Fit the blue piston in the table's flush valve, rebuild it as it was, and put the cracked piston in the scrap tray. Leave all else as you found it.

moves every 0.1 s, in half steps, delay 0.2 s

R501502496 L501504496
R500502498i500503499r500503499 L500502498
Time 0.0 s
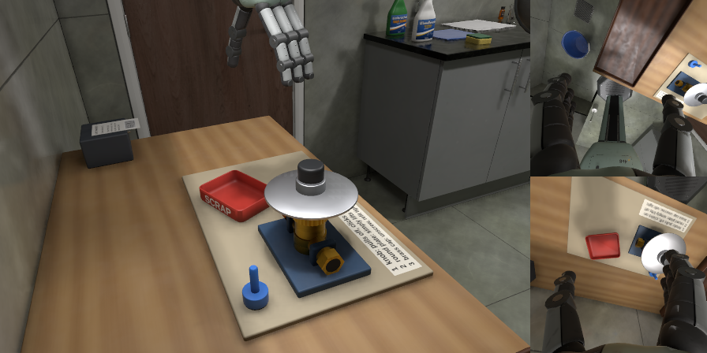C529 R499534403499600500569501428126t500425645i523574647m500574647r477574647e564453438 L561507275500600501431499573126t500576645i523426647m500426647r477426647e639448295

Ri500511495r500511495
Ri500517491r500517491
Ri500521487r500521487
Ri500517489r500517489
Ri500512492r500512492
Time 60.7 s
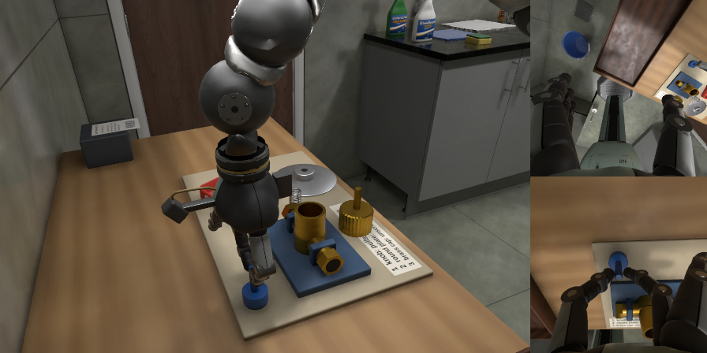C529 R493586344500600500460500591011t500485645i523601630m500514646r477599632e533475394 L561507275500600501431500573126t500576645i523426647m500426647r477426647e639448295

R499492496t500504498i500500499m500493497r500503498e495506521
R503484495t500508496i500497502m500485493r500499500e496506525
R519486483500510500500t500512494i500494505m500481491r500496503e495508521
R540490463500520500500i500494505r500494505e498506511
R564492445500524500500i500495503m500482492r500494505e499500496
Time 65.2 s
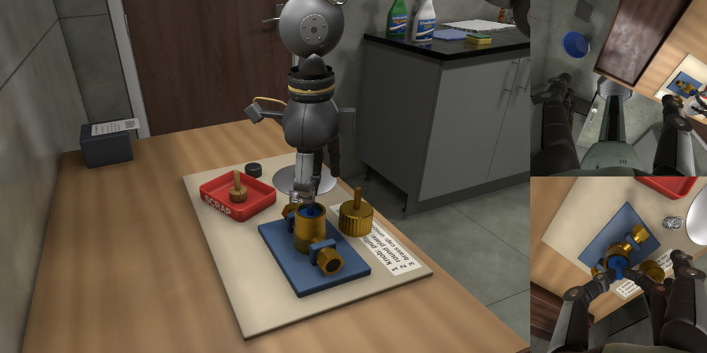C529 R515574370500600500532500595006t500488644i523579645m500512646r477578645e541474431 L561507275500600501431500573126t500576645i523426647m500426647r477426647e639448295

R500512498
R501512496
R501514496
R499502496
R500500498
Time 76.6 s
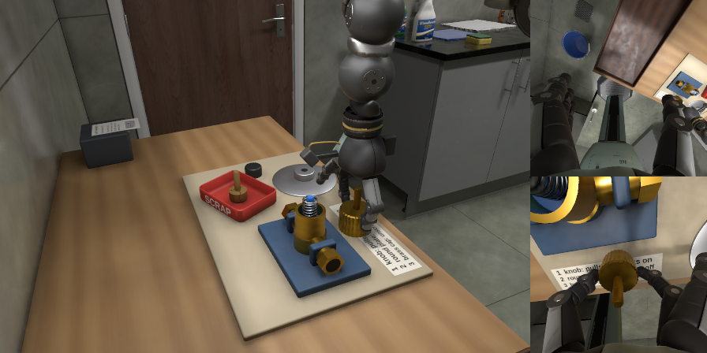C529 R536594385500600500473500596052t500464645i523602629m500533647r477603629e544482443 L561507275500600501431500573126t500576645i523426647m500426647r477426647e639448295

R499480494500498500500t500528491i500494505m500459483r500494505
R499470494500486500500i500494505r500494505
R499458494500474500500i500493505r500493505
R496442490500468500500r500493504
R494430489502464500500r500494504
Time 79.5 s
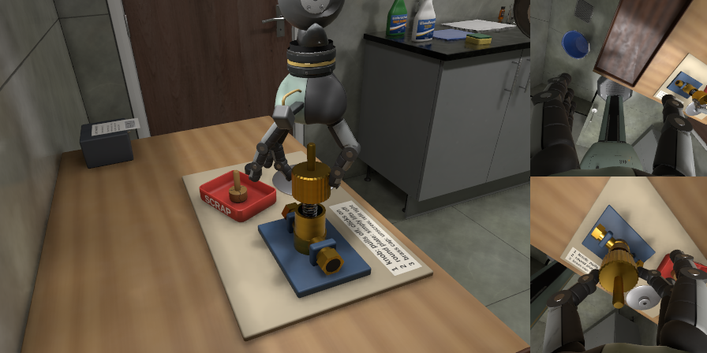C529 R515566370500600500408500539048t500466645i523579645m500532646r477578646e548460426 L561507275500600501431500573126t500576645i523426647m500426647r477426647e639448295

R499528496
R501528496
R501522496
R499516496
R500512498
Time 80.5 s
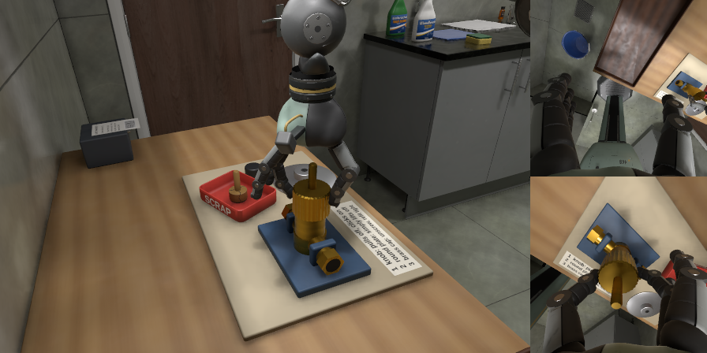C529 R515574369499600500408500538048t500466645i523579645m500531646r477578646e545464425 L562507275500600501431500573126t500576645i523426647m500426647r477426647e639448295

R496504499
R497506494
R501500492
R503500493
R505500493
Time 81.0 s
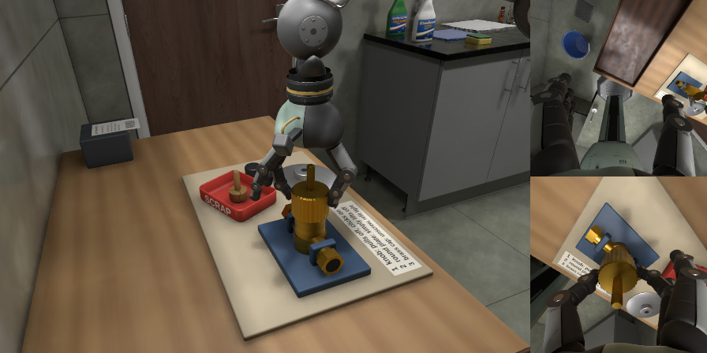C529 R514574370500600500408500539048t500465645i523579645m500531646r477578646e545464425 L561508275500600501431500573126t500576645i523426647m500426647r477426647e639448295

R505500495
R506500497
R504500499
R502500500
R500500500
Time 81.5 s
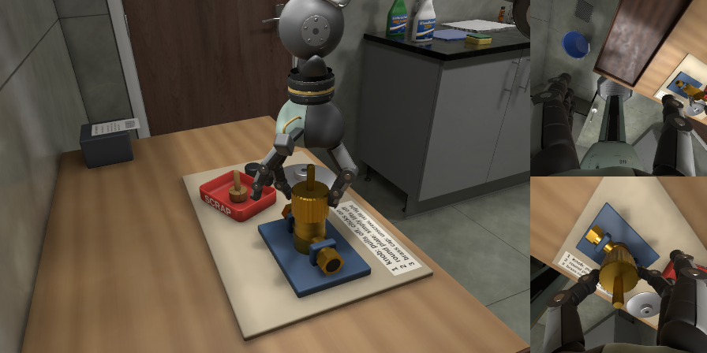C529 R515574370500600500408500539048t500466644i523579645m500532646r477578646e545464425 L561507275500600501431500573126t500576645i523426647m500426647r477426647e639448295

R498500498
hold
R499500496
R501502496
hold
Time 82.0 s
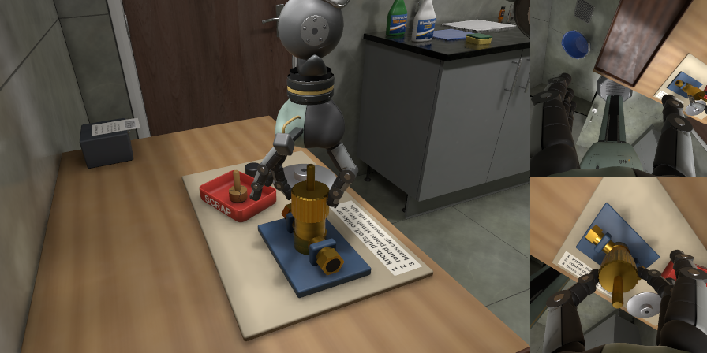C529 R515574370500600500408500538048t500466644i523579645m500532646r477578646e545464425 L562507275500600501431500573126t500576645i523426647m500426647r477426647e639448295

R501504496
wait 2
R500502498502516500500
R500502498502536500500
R499502496500560500500
R500502498500582500500
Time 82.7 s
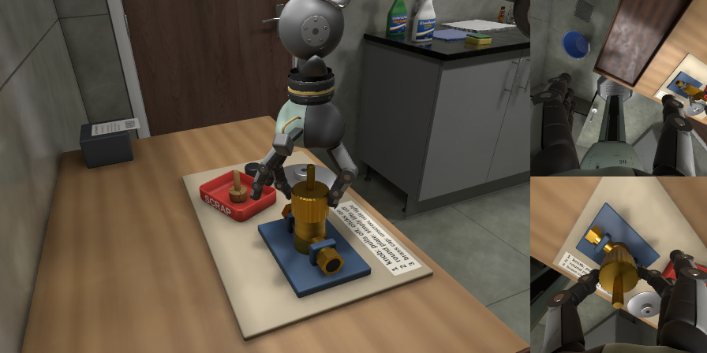C529 R515574370500600500410500543048t500466644i523579645m500532646r477578646e545464425 L561507275500600501431500573126t500576645i523426647m500426647r477426647e639448295

R499502496500598500500
R499502496502610500500
R499502496502610500500
R499502496500610500500e493532530
R499502496500614500500
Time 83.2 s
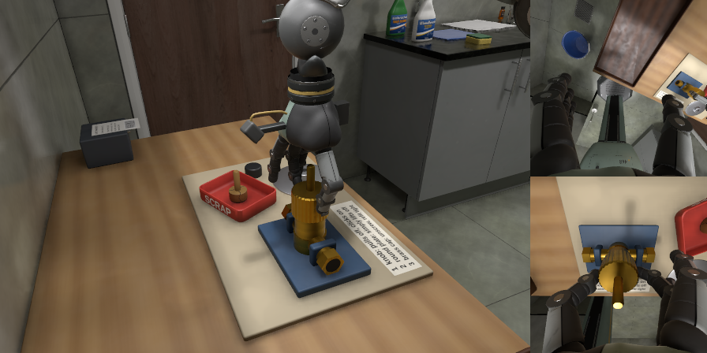C529 R515574370500600500466500594048t500466644i523579645m500532646r477578646e543468427 L561507275500600501431500573126t500576645i523426647m500426647r477426647e639448295

R499502496502612500500
R499502496502610500500
R499502496502610500500
R499502496502610500500
R497502496502612500500e494530525
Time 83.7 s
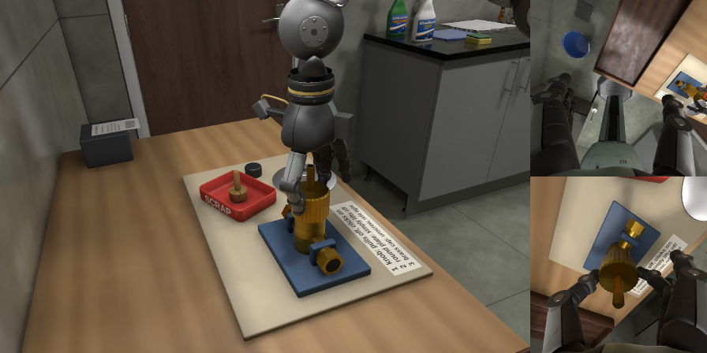C529 R515574370500600500564500577048t500466644i523579645m500532646r477578646e541472430 L561507275500600501431500573126t500576645i523426647m500426647r477426647e639448295

R497502496500612500500
R498502498500614500500
R498502498502612500500
R497502496502612500500e504506512
R497502496502610500500
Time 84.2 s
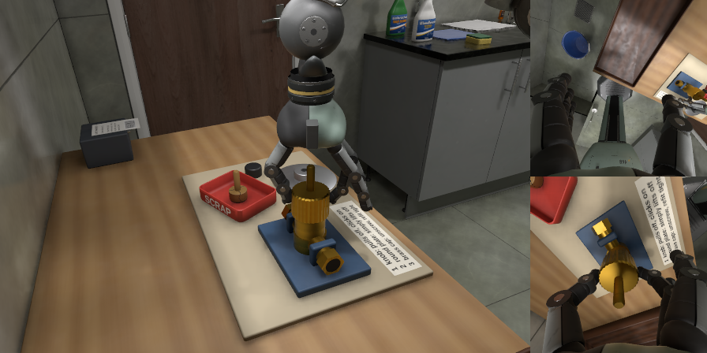C529 R515575370500600499599500483048t500466644i523579645m500532646r477578646e540477432 L562507275500600501431500573126t500576645i523426647m500426647r477426647e639448295

R498502498502612500500
R498502498500612500500
R498502498500614500500e505504515
R498502498502610500500
R500502498502610500500
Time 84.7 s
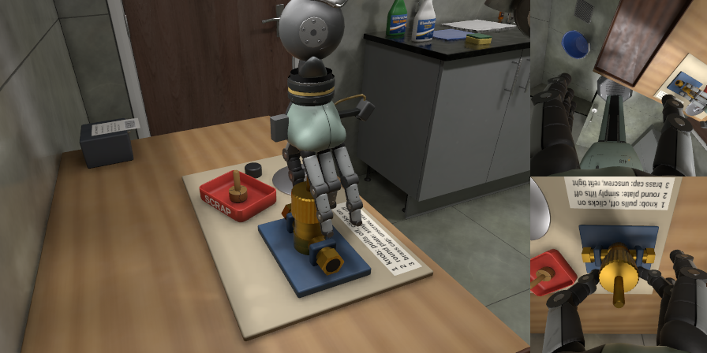C529 R515575370500600500535500406048t500466644i523579645m500532646r477578646e539478432 L562507275500600501431500573126t500576645i523426647m500426647r477426647e639448295

R498502498502612500500
R498502498502612500500t500521495i500499500m500468489r500501499e504506513
R500502498502610500500t500507499m500488498r500500499e506500513
R500502498502604500500t500499500i500501500m500500501r500500501
R498502498502566500500i500501500m500501500r500500501
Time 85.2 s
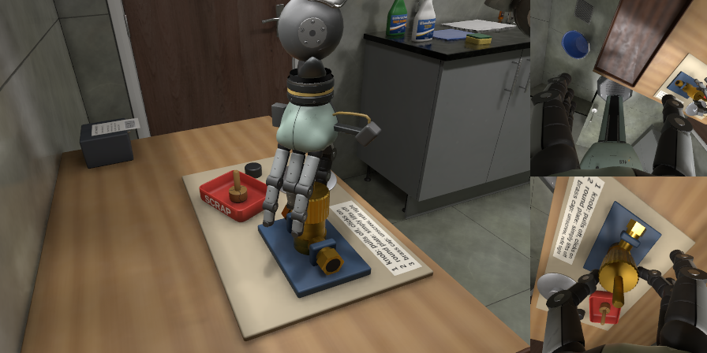C529 R515575370500600500437500423048t500466644i523578645m500532646r477578645e539477432 L561507275500600501431500573126t500576645i523426647m500426647r477426647e639448295

R500504498500524500500
R499502496t500499500m500500499r500499500
Rt500498500m500502500
Rt500493500i500508496m500507500r500507496
Rt500492500i500514492r500515491
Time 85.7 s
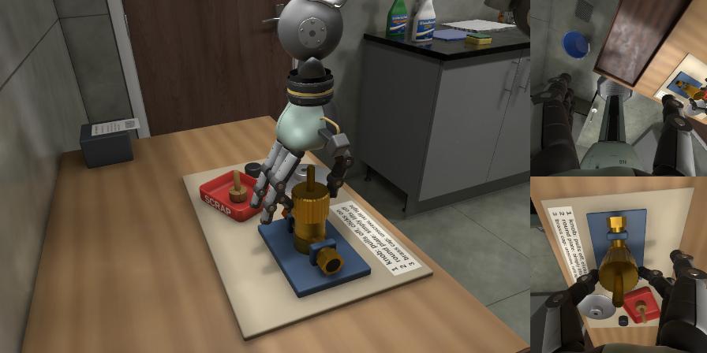C529 R515575370500600500407500463053t500464645i523579645m500535647r477578646e539478432 L561507275500600501431500573126t500576645i523426647m500426647r477426647e639448295

R499502496502498500500t500495500i500516491m500504500r500515491
R499502496500466500500t500498500i500513491r500512492
R501502496500422500500i500511492r500510492
R501502496500396500500i500507494r500509493
R499500496500390500500i500505496r500507494
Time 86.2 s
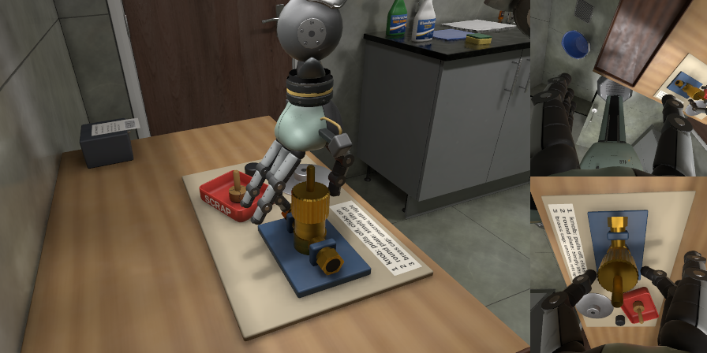C529 R514575370500600500412500453065t500457645i523595636m500540647r477593637e539477431 L561507275500600501431500573126t500576645i523426647m500426647r477426647e639448295

R499500496498390500500
R499502496498390500500r500501499
R499502496500390500500r500503497
R499500496500388500500
R499500496500388500500
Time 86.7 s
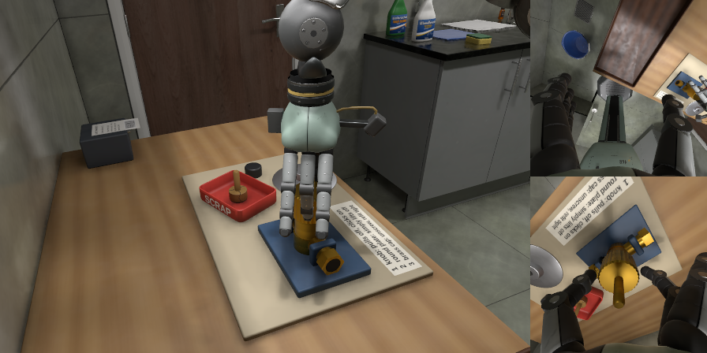C529 R515575370500600500492500400065t500457645i523602629m500540647r477600632e541473430 L561507275500600501431500573126t500576645i523426647m500426647r477426647e639448295

R499502496500388500500
R499502496500390500500
R499502496498390500500
R499502496498390500500
R500502498500388500500
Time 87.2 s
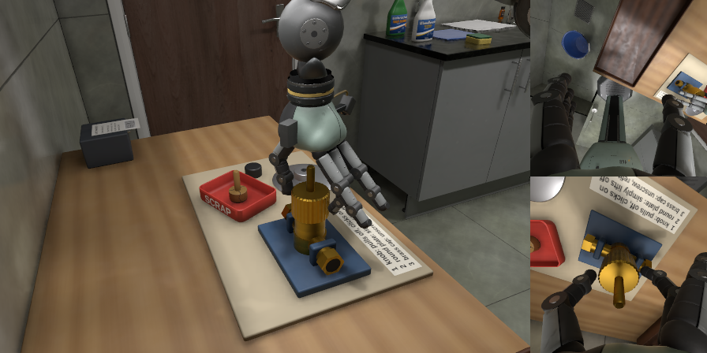C529 R515575370500600501582500443065t500457645i523602630m500540647r477600631e543468427 L561507275500600501431500573126t500576645i523426647m500426647r477426647e639448295

R499500496500388500500
R501500496500390500500
R501502496500388500500
R499502496498388500500
R499502496498388500500e504502513
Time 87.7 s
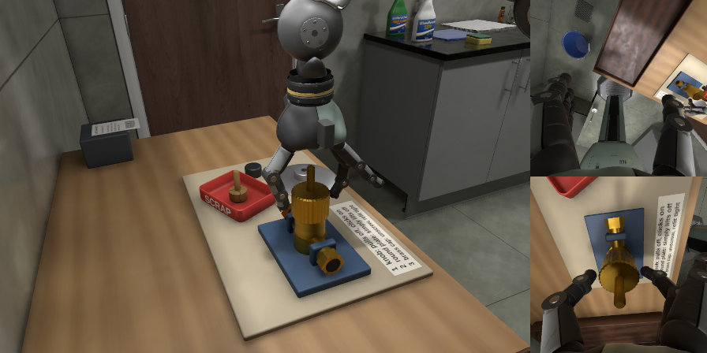C529 R515575370500600500591500542065t500457645i523602630m500540647r477600631e545463424 L561507275500600501431500573126t500576645i523426647m500426647r477426647e639448295

R499500496500388500500e501508518
R500502498500388500500
R499502496500388500500t500501500m500499500r500502498e501506516
R499500496500388500500t500504500m500496500
R499502496498390500500t500505500m500495500e502502514
